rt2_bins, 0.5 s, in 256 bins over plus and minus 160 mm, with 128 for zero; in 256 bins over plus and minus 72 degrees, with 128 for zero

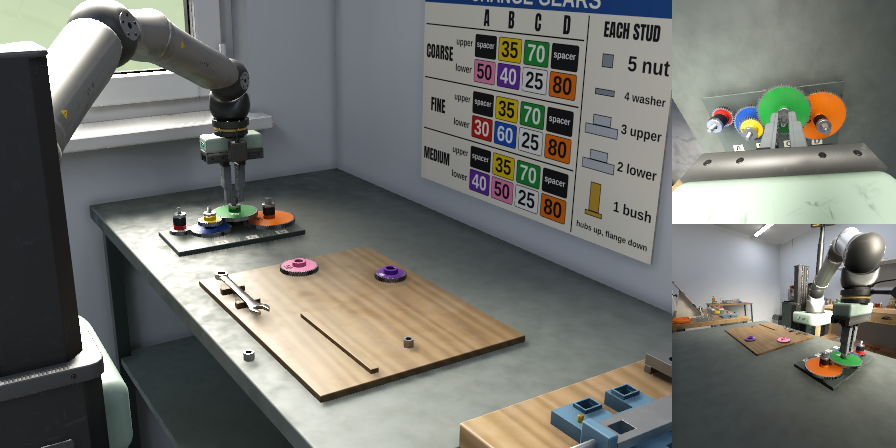R 529 -479 70, 0 0 -100, -5 -100 0, 12. Base. Camera -875 55 506, 84 -45 -32, -48 -88 -1

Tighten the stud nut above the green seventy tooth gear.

0 128 128 128 127 128 86 192 128 128 128
